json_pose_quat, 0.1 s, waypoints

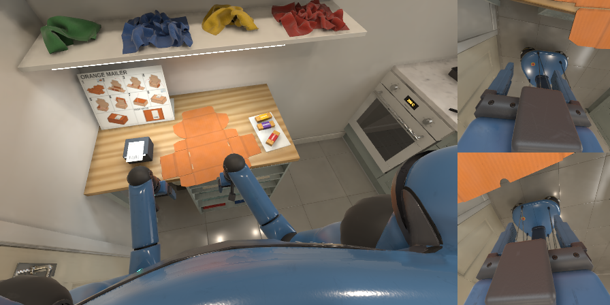R 394 -86 58, 0 5 -100, -5 -100 -5, 80. L 410 210 58, -1 -5 -100, -5 -100 5, 80. Base. Camera 98 -16 854, 51 -11 -85, -21 -98 0
{"right": {"position": [0.394, -0.086, 0.058], "rotation": [0.025, -0.999, 0.026, -0.001], "gripper": 0.080}, "left": {"position": [0.410, 0.210, 0.058], "rotation": [0.026, 0.999, -0.024, -0.002], "gripper": 0.080}, "base": [0.000, 0.000, 0.000]}

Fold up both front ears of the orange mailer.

{"right": {"position": [0.395, -0.085, 0.058]}, "left": {"position": [0.410, 0.211, 0.058]}, "base": [0.051, -0.068, 0.056]}
